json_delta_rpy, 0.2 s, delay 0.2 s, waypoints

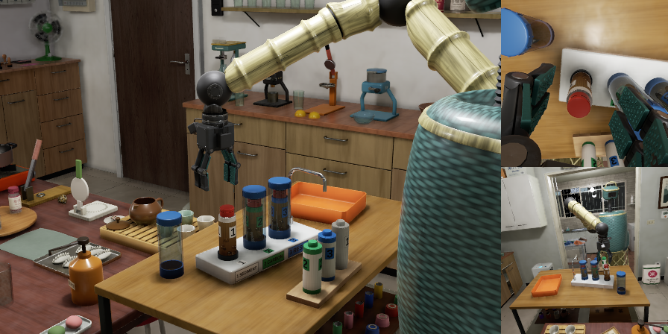R 758 72 1125, 0 1 -100, -7 -100 -1, 72. Base. Camera -454 936 1616, 74 -60 -29, -63 -78 -1

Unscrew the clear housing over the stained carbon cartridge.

{"arm": {"position": {"x": -22.2, "y": -59.2, "z": 0.0}, "rotation": {"roll": -0.5, "pitch": 0.0, "yaw": -42.8}}, "base": {"forward": 0.7, "left": 0.0, "turn_left": 0.0}}
